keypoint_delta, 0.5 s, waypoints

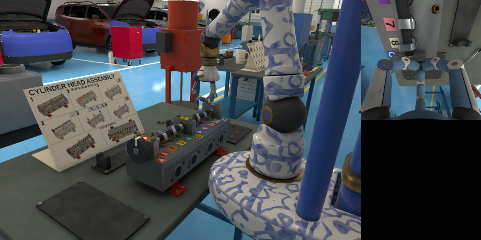R 114 324 1034, 0 100 1, -40 0 92, 8, tips 0 -12 131, 10 6 131, -10 6 132. Base. Camera 507, 1 37 93, 100 -2 0

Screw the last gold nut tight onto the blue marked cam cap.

R500501500476501509525501488t500505497i492496494m509494494 B500500500
